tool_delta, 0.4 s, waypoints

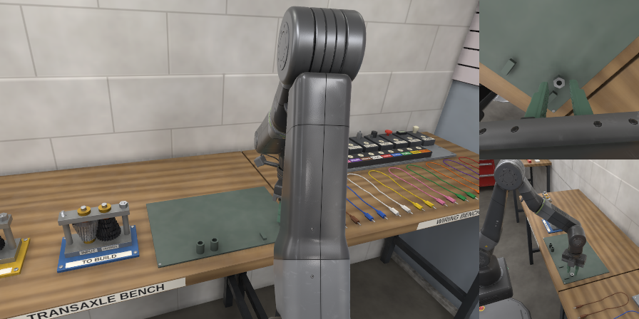R 154 529 725, -1 100 0, 39 0 92, 30. Base. Camera 564, 3 45 89, 100 -6 0

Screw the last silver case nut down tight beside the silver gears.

R501500519499500501500 B500500500
